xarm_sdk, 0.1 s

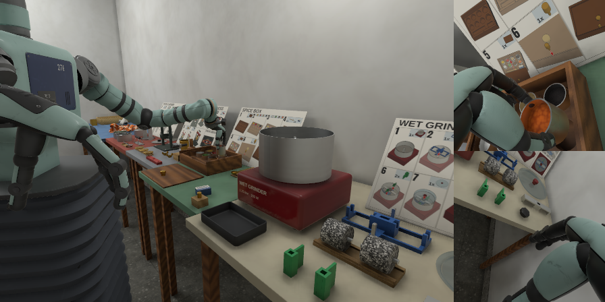R 310 -428 261, 0 0 -100, 100 0 0, 81, tips 13 -10 103, 18 89 104, 3 90 105. L 525 410 116, 0 0 -100, -50 -87 0, 24, tips 13 -14 104, 14 -64 105, 5 -38 53. Base. Camera 445 -671 364, 10 97 -24, 99 -10 -2
right.set_servo_cartesian([309.7, -427.9, 261.3, -179.9, -0.2, 90.0])
right.set_gripper_position(850)
right.move_thumb(12.6, -10.3, 103.3)
right.move_index(17.8, 89.0, 104.3)
right.move_middle(3.4, 89.6, 105.3)
left.set_servo_cartesian([525.0, 410.5, 115.8, 179.9, -0.1, -30.1])
left.set_gripper_position(255)
left.move_thumb(12.8, -14.1, 104.3)
left.move_index(13.6, -64.2, 105.2)
left.move_middle(5.4, -37.7, 53.2)
base.move(0.0, 0.0, 0.0)

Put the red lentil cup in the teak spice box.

right.set_servo_cartesian([309.9, -428.1, 261.3, -179.9, -0.1, 90.0])
left.set_servo_cartesian([519.2, 424.3, 89.6, 179.9, 0.2, -30.0])
left.set_gripper_position(94)
left.move_thumb(14.9, -35.3, 99.4)
left.move_index(15.4, -43.0, 100.2)
left.move_middle(5.4, -37.3, 53.4)
